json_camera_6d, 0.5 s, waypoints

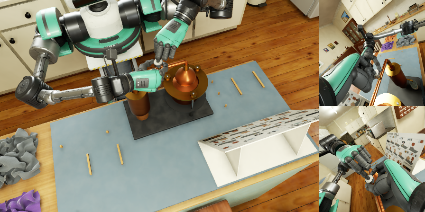R -3 -141 792, 29 -55 78, 95 24 -18, 15, tips 17 25 124, 17 65 125, 7 45 63, -10 43 56, -22 42 51. L 0 -156 782, -21 69 70, 56 -50 66, 0, tips 21 -44 81, 17 -48 125, 6 -44 74, -10 -40 66, -22 -38 60. Base. Camera 929, -7 -51 -85
{"right": {"position": [-0.003, -0.141, 0.792], "rotation": [0.085, -0.799, -0.595, 0.954, 0.237, -0.182], "gripper": 0.015, "thumb": [0.017, 0.025, 0.124], "index": [0.017, 0.065, 0.125], "middle": [0.007, 0.045, 0.063], "ring": [-0.010, 0.043, 0.056], "little": [-0.022, 0.042, 0.051]}, "left": {"position": [0.000, -0.156, 0.782], "rotation": [-0.803, -0.526, 0.280, 0.559, -0.504, 0.659], "gripper": 0.000, "thumb": [0.021, -0.044, 0.081], "index": [0.017, -0.048, 0.125], "middle": [0.006, -0.044, 0.074], "ring": [-0.010, -0.040, 0.066], "little": [-0.022, -0.038, 0.060]}, "base": [0.000, 0.000, 0.000]}

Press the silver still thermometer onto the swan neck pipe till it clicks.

{"right": {"position": [-0.002, -0.139, 0.795], "rotation": [0.089, -0.800, -0.594, 0.955, 0.238, -0.178], "gripper": 0.000, "thumb": [0.018, 0.048, 0.117], "index": [0.019, 0.043, 0.117], "middle": [0.007, 0.044, 0.063], "ring": [-0.010, 0.043, 0.056], "little": [-0.021, 0.042, 0.051]}, "left": {"position": [0.001, -0.149, 0.792], "rotation": [-0.803, -0.527, 0.278, 0.561, -0.513, 0.650], "gripper": 0.000, "thumb": [0.021, -0.044, 0.080], "index": [0.018, -0.045, 0.123], "middle": [0.006, -0.044, 0.074], "ring": [-0.010, -0.039, 0.067], "little": [-0.022, -0.038, 0.060]}, "base": [0.000, 0.000, 0.000]}
